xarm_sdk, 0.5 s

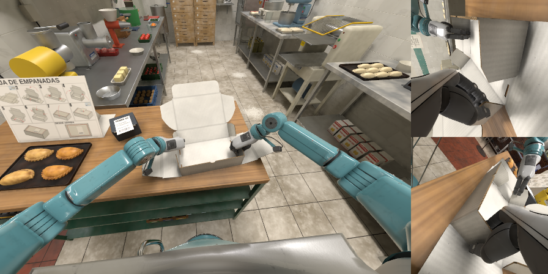R 475 -196 20, 18 -8 -98, 1 100 -8, 0, tips 16 40 123, 22 52 125, 7 51 125. L 522 96 63, 72 14 -68, -15 99 5, 0, tips 16 -39 124, 24 -51 124, 8 -51 125. Base. Camera 120 -7 558, 65 -6 -76, -9 -100 0
right.set_servo_cartesian([475.5, -195.6, 20.1, -175.2, 10.3, -179.7])
right.set_gripper_position(0)
right.move_thumb(16.5, 39.7, 123.3)
right.move_index(21.5, 51.8, 125.0)
right.move_middle(6.7, 51.3, 124.7)
left.set_servo_cartesian([521.8, 96.1, 62.6, 176.2, 46.8, -173.9])
left.set_gripper_position(0)
left.move_thumb(15.6, -38.7, 124.4)
left.move_index(23.7, -51.0, 124.5)
left.move_middle(7.8, -51.2, 124.8)
base.move(0.0, 0.0, 0.0)

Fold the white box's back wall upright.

right.set_servo_cartesian([474.7, -196.3, 15.5, -175.0, 10.1, -179.9])
right.move_thumb(22.1, 69.7, 107.4)
right.move_index(19.8, 38.3, 119.0)
right.move_middle(4.8, 37.9, 117.3)
left.set_servo_cartesian([497.6, 96.8, 36.5, 175.0, 48.6, -172.9])
left.move_thumb(20.6, -69.7, 108.4)
left.move_index(19.1, -35.0, 116.1)
left.move_middle(5.4, -40.4, 119.1)
